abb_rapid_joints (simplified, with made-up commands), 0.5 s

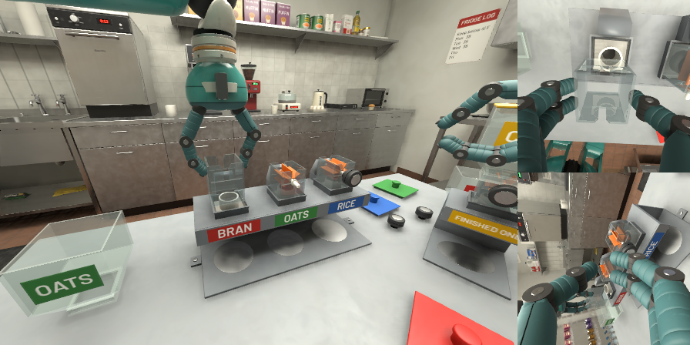R joints 25 98 -36 120 -14 3 -89, 484 -294 289, 74 57 -36, -19 -34 -92, 13, tips 0 -15 145, 12 15 146, -12 14 146. L joints 89 36 -68 81 -91 94 -8, 501 61 234, -1 0 -100, 35 -94 0, 53, tips 0 35 145, 12 -35 146, -12 -35 146. Torso joints 487. Base. Head 0 23. Camera 201 0 341, 92 0 -39, 0 -100 0
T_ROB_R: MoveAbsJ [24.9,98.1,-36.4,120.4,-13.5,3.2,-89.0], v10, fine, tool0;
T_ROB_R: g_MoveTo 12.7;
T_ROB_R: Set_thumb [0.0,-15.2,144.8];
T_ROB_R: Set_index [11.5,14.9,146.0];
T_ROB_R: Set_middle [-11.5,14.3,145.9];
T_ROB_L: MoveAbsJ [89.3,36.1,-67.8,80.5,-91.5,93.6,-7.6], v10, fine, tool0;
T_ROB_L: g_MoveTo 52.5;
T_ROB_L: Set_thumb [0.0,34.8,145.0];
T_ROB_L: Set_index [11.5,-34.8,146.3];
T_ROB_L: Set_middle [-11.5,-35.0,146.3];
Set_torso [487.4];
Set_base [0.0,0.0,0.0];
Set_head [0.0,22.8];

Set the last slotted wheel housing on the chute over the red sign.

T_ROB_R: MoveAbsJ [33.4,114.9,-36.6,107.7,-26.7,27.4,-56.5], v300, fine, tool0;
T_ROB_R: g_MoveTo 12.5;
T_ROB_R: Set_thumb [0.0,-16.1,145.6];
T_ROB_R: Set_index [11.5,14.6,146.2];
T_ROB_R: Set_middle [-11.5,14.3,147.1];
T_ROB_L: MoveAbsJ [89.7,34.0,-68.4,74.3,-92.5,92.6,-12.1], v50, fine, tool0;
T_ROB_L: g_MoveTo 37.6;
T_ROB_L: Set_thumb [0.0,18.1,141.2];
T_ROB_L: Set_index [11.5,-20.3,143.5];
T_ROB_L: Set_middle [-11.5,-21.5,143.6];
Set_base [0.0,0.1,0.0];
